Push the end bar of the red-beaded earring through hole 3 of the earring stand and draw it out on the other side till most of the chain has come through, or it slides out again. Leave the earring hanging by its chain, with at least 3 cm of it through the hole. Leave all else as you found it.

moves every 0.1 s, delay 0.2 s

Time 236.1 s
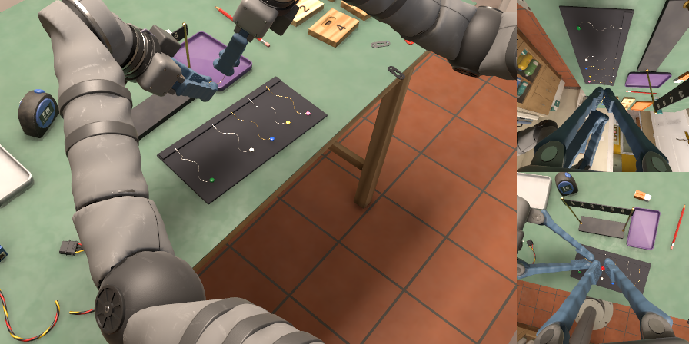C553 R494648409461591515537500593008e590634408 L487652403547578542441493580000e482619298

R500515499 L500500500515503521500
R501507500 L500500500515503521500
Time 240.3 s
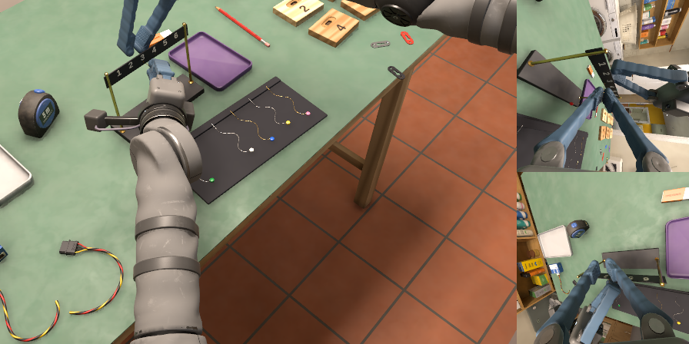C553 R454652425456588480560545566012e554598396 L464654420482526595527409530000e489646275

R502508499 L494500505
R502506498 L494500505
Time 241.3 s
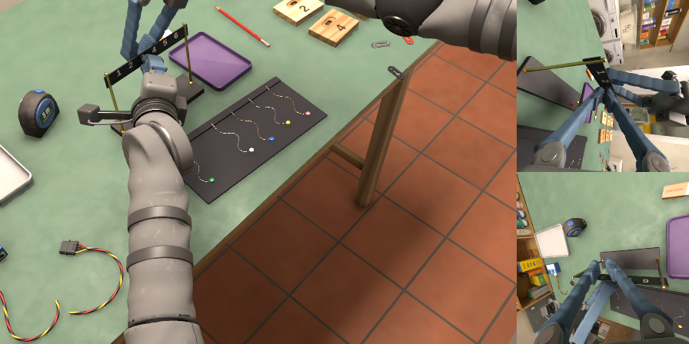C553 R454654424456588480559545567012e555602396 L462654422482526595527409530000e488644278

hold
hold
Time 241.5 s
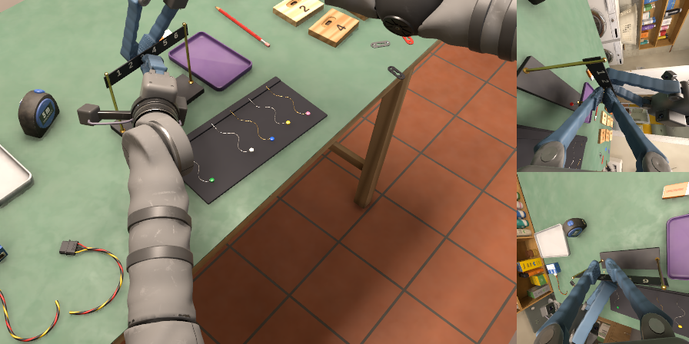C553 R454654424456588480559545567012e555602396 L462654422482526595527409530000e488644278

R500502500500500500488
hold
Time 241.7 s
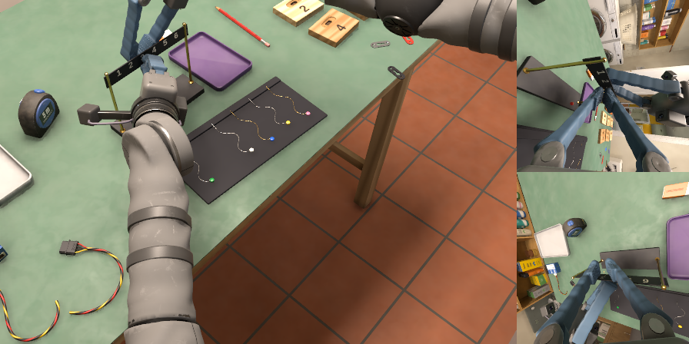C553 R454654424456588480559545567012e555602396 L462654422482526595527409530000e488644278

hold
hold
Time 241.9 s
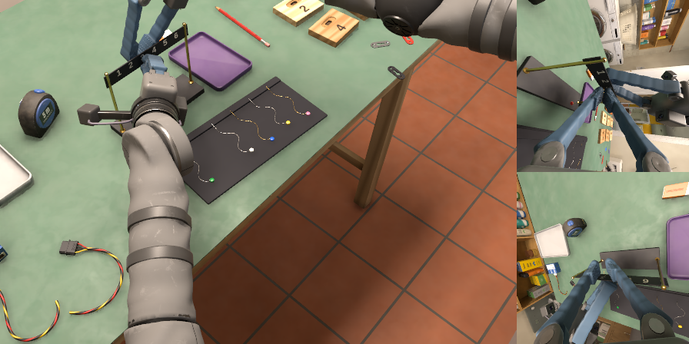C553 R454654424456588480559545567012e555602396 L462654422482526595527409530000e488644278

R500501499
hold
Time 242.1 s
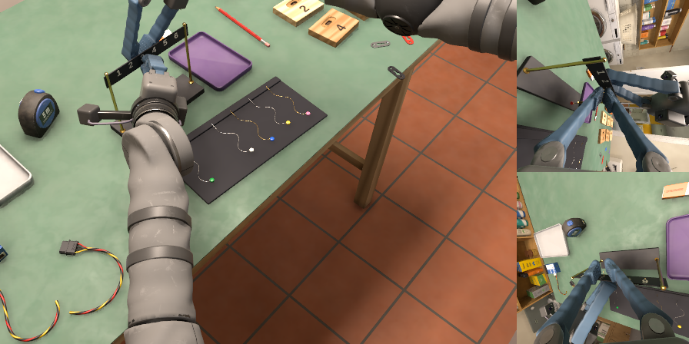C553 R454655424456588480559545567000e555602396 L462654422482526595527409530000e488644278

hold
hold
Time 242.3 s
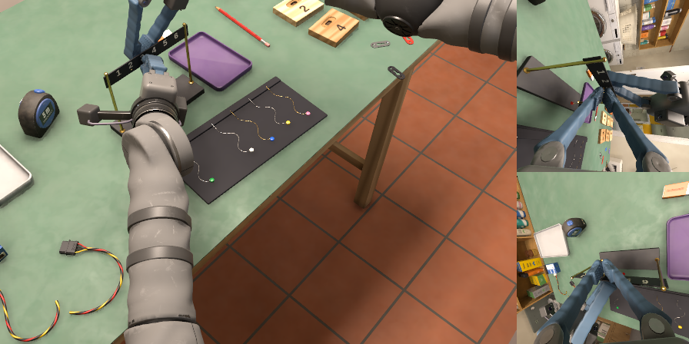C553 R454655424456588480559545567000e555602396 L462654422482526595527409530000e488644278

hold
L500500501500500500509
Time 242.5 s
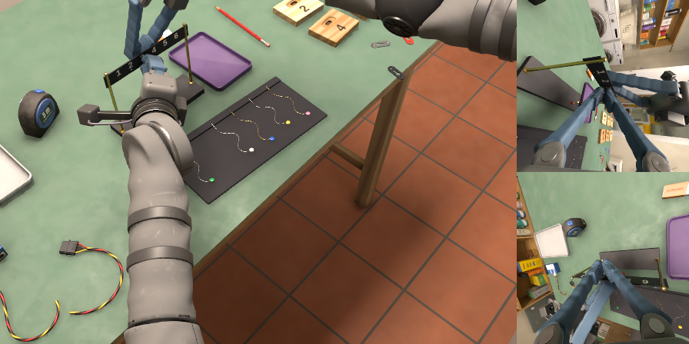C553 R454655424456588480559545567000e555602396 L462654422482526595527409530000e488644278

hold
L500500500500500500510
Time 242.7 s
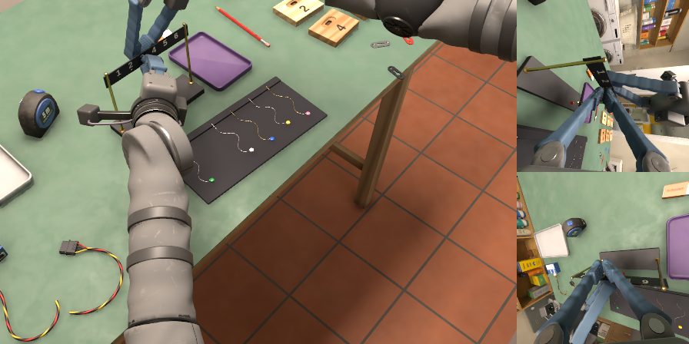C553 R454655424456588480559545567000e555602396 L462654422482526595527409530000e488644278

R499500501 L501499498
R498500502500500501500 L503499494500500500504
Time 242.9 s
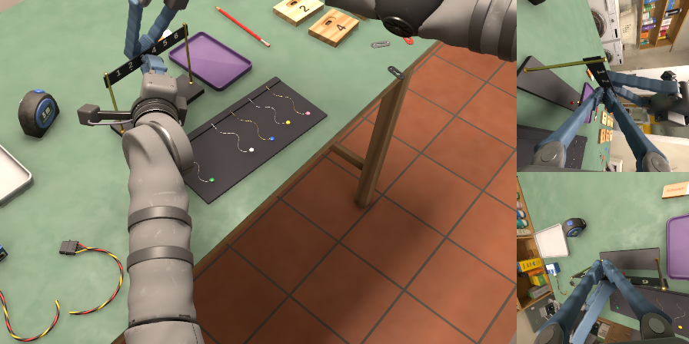C553 R454655424456588480559545567000e555602396 L462654422482526595527409530000e488644278

R496500504501501502500 L505498489
R494500507 L507497485500500500508
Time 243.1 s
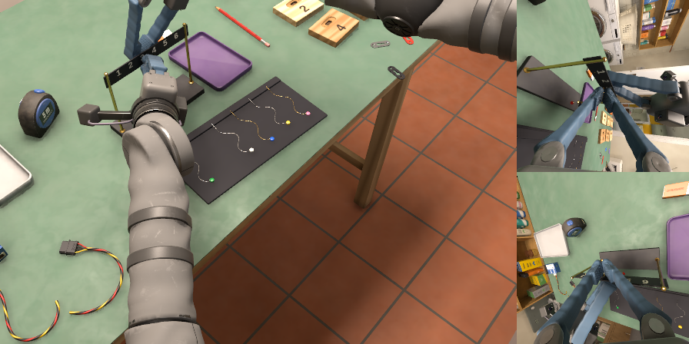C553 R454655424457588479559545567000e555602396 L462654421482526595527409530000e488644277

R491500508503502503500 L507495480
R489500509504503504500 L508494475500500500510
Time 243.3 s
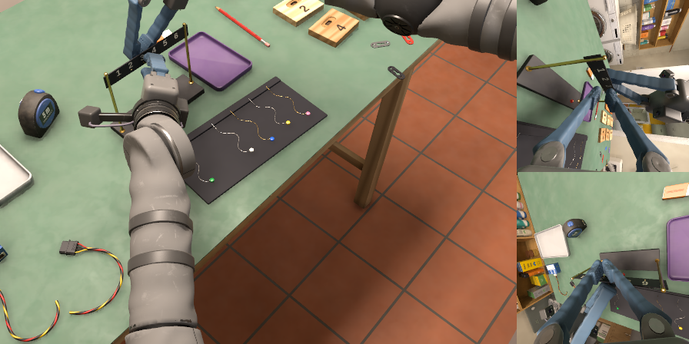C553 R454655425455587480559546566000e555601396 L463654419482526595527409530010e489645275

R487501512505504505500 L509492467e496506468
R484503515506505507500 L511490460500501500517e495506461
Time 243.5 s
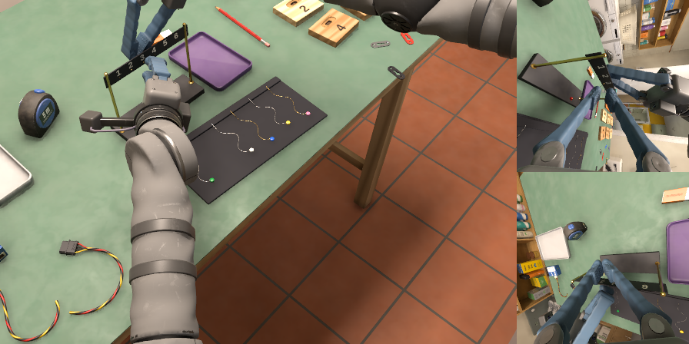C553 R452655426454587482559545567000e554600396 L464653416482526595527409530010e489647272

R482510516507505508500 L511488455e495506456
R482520516508506509500 L512488452500501500503e500508455
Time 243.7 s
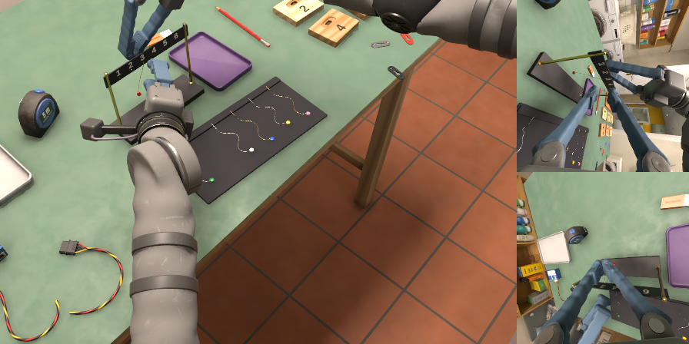C553 R449655429450585486559546566000e554600395 L466651408482526595527409530027e488648266

R485527514508505508500 L511489456e504509460
R488529511506505507500 L509491464e506508467
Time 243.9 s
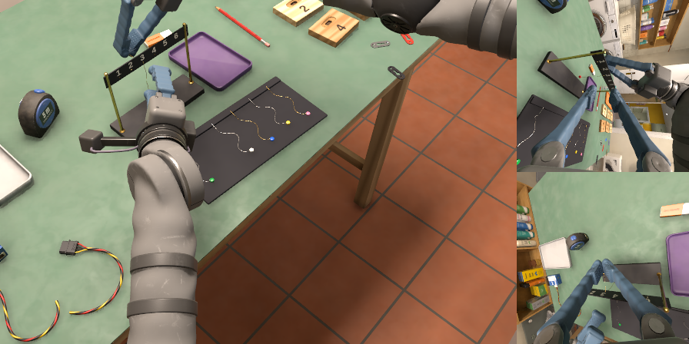C553 R447657431447584490559545567000e554601395 L467649403482526595527409530030e488649259

R492526508505504506500 L506493475
R495522505
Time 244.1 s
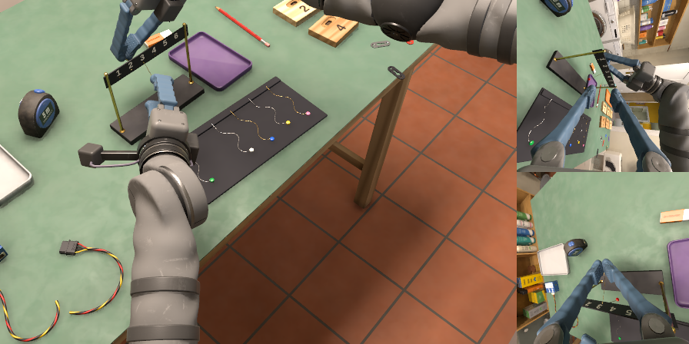C553 R445662433443582495559545567000e554604394 L469648396482526595527409530030e489651254

R497515504
hold
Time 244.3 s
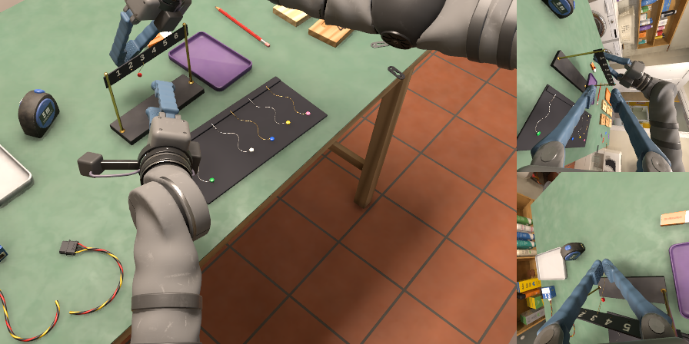C553 R444665433441581497559545567000e555607394 L470647393482526595528409530030e489651251

hold
hold
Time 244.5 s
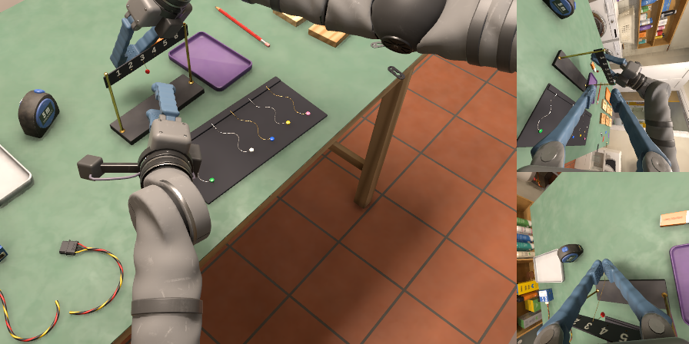C553 R444667434441581498559545567000e554606393 L470647393482526595528409530030e489651250

hold
R500501500500500501500
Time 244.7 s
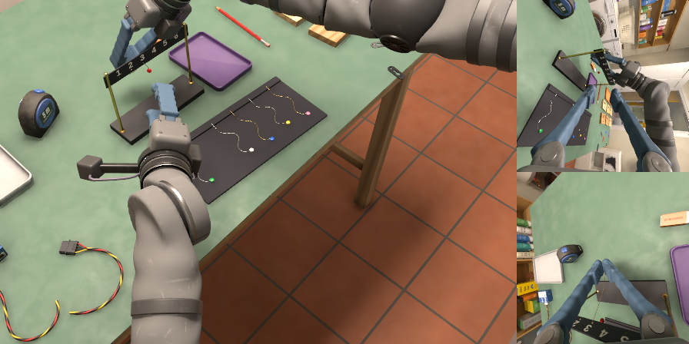C553 R444667434441581498560545567000e554606393 L470647393482526595528409530030e489651250

hold
hold
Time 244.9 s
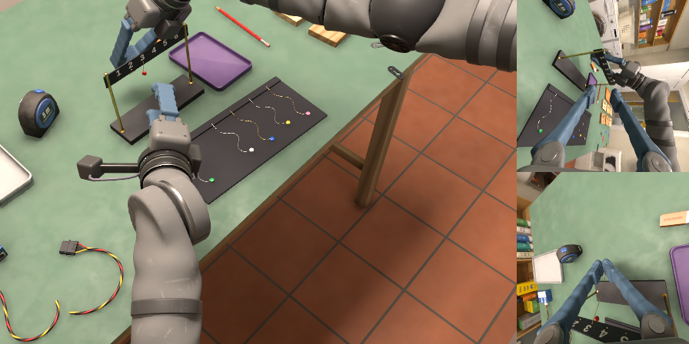C553 R444667434441581498559545567000e554606393 L470647393482526595528409530030e489651250

hold
hold
